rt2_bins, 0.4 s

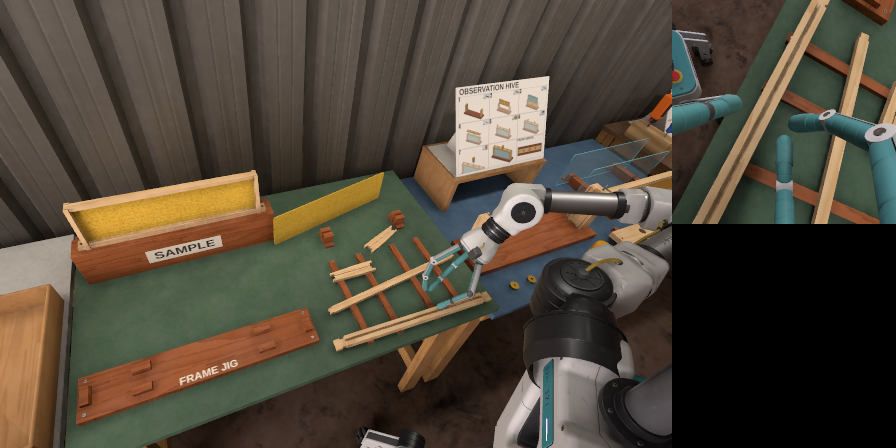R 235 -318 135, 37 36 -86, 69 -72 0, 34, tips 0 -47 200, 10 6 199, -9 6 199. Base. Camera 319 279 901, 21 -66 -73, -92 -39 9

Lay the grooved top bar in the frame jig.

0 129 128 118 128 128 128 206 128 128 128 128 128 128 128 128 128 128 128 128
